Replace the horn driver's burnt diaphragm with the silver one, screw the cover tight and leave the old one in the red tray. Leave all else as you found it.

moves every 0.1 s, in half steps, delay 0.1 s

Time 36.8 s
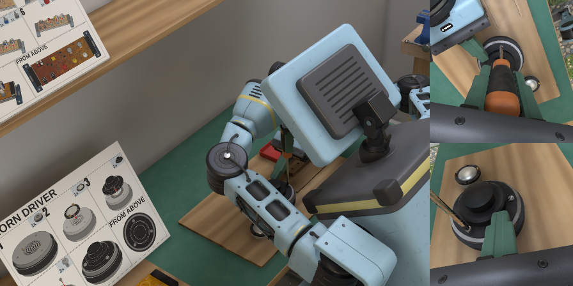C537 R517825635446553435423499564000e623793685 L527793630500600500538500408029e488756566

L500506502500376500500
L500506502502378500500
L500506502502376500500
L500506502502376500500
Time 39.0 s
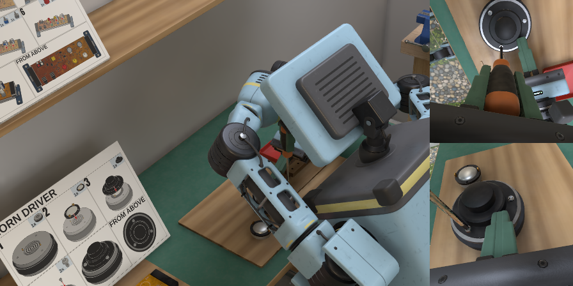C537 R517825635446553435423499564000e623793685 L527791630498600499479500598029e493741562

L498500502500616500500
L500500502500620498500
L500500500498620498500
L500500500498620500500
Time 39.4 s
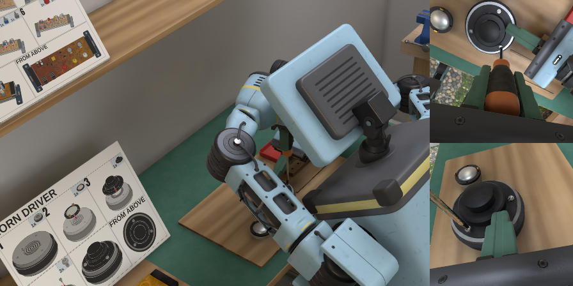C537 R517825635446553435423499564000e623794685 L527791630499600500561500579029e490746563

L500502502500622500500
L500502502500622498500
L500500502500622498500
L500500502500622500500e496516504
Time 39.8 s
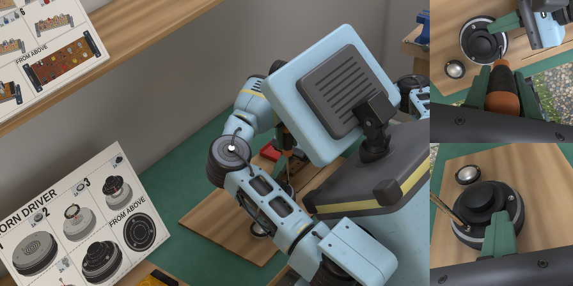C537 R517825635446553435423499564000e623793685 L527791630500600501600500501029e489752564

L500502500500620500500
L500500500500620500500
L500502500498620498500
L500500502498620498500
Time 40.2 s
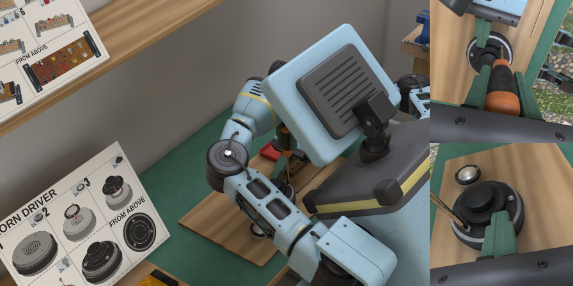C537 R517825635446553435423499564000e623793685 L527791630501600501563500423029e488755565

L500500502500622500500
L498500500500622500500
L498500500500620500500
L498500502498620498500
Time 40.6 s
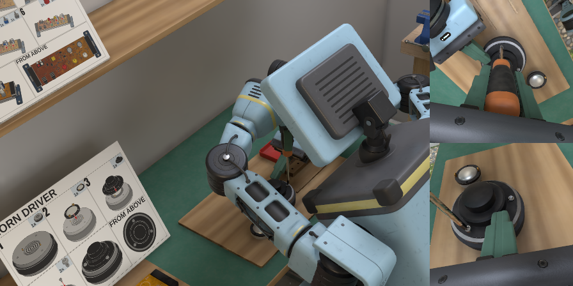C537 R517825635446553435423499564000e623793685 L527791630501600500479500402029e488759567

L500500502498622498500
L500502500500622500500
L498502500500620500500
L498500500500614500500
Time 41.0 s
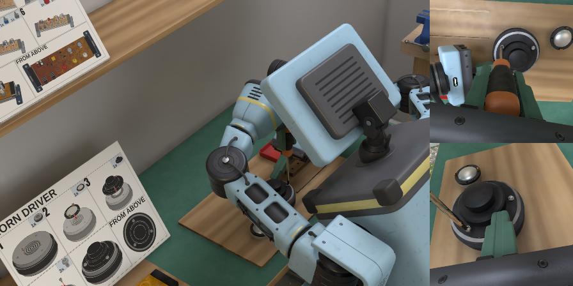C537 R517825635446553435423499564000e623793685 L527791630500600499411500455029e489762568

L500506502500578500500e502498502
L500516500500530500500e496494496
L498514500500466500500e496492496
L500510502500412500500e496492494
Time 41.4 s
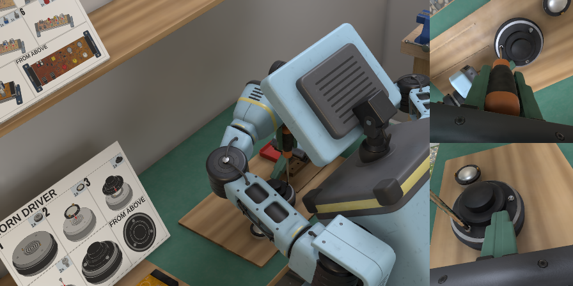C537 R517825635445553435423499564000e623793685 L527792630500600499403500477029e488761568

L500510502500384500500
L500508502500378500500
L500508502500376498500
L500508502500376498500
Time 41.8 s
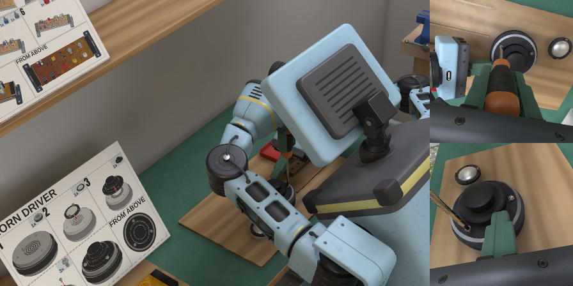C537 R517825635446553435423499564000e623793685 L527792630500600499454499411029e488758567

L500508502500378500500
L500508502502376500500
L500508502502376500500
L500508502502376500500e499484492
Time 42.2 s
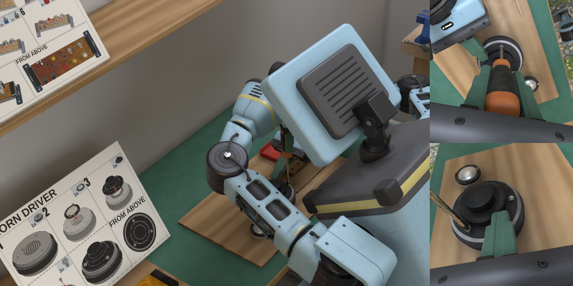C537 R517825635446553435423499564000e623793685 L527792630500600500541500409029e488755565

L500508504502378500500e499478488
L500508504502378500500
L500508502502376500500
L498508502502376500500
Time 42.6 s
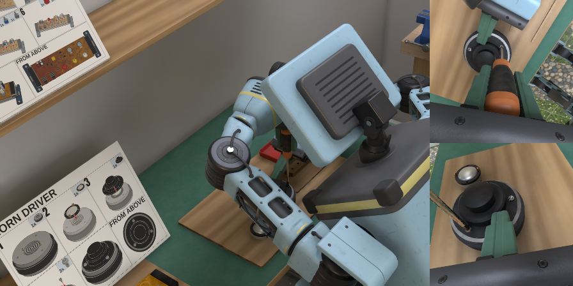C537 R517825635446553435423499564000e623793685 L527792630499600501597501475029e489751564

L498508502502376500500
L498508504500376500500
L498508504500376500500e510474495
L498508502500376502500
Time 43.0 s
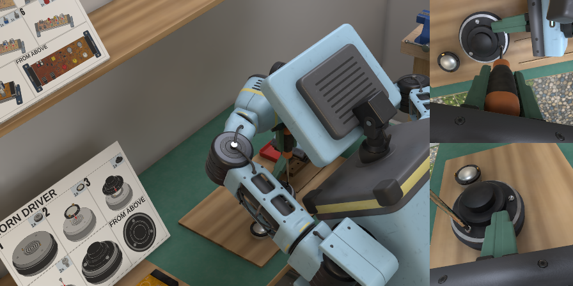C537 R517825635446553435423499564000e623793685 L527792630499600500580501560029e490746563

L500508502502376502500
L500508502502378502500
L498508502500378502500
L498508502500380502500
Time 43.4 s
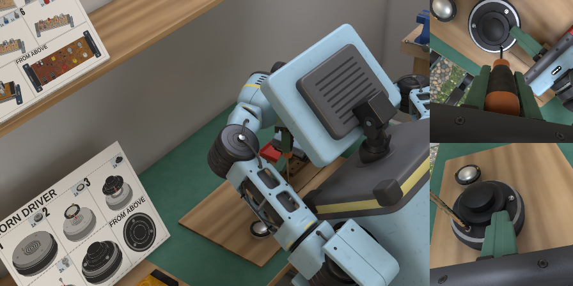C537 R517825635446553435423499564000e623793685 L527792630499600499503501600029e493740561

L498508500500416502500
L498508500500464500500
L498508502500492500500
hold
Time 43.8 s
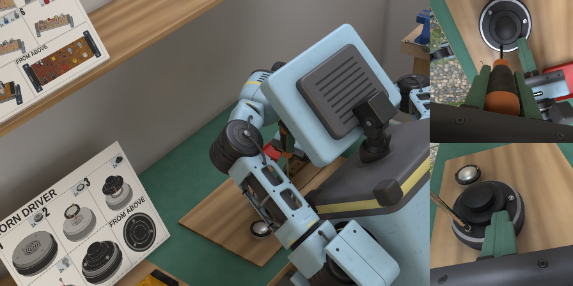C537 R517825635446553435423499564000e623793685 L527792630499600499467500594029e494738561

hold
L498498500
L498486500500502500500
L498482500500538500500
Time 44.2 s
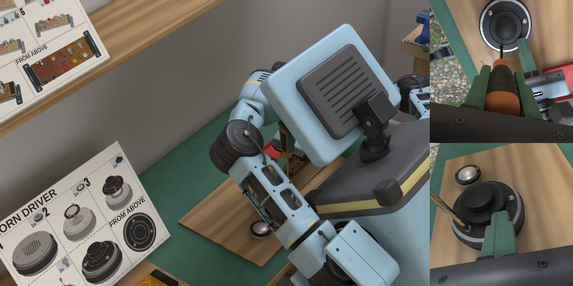C537 R517825635446553435423499564000e623793685 L527791630499600499468500595029e494738561

L500490498500586500500
L502498494500612498500
L503500490498616498500e482522499
L503500484498620500500e482518495
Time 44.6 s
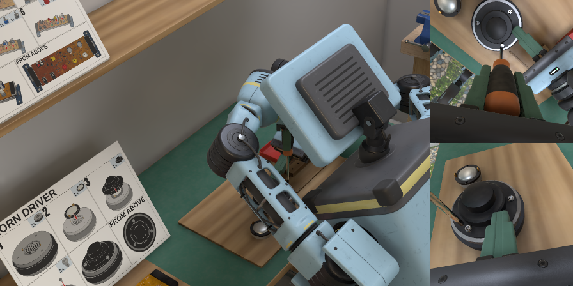C537 R517825635446553435423499564000e623793685 L528790628499600500539501592029e491742561

L503500480500620500500e479518492
L500502476500620498500e473522488
L496500474500620498500
L490502473498618498500
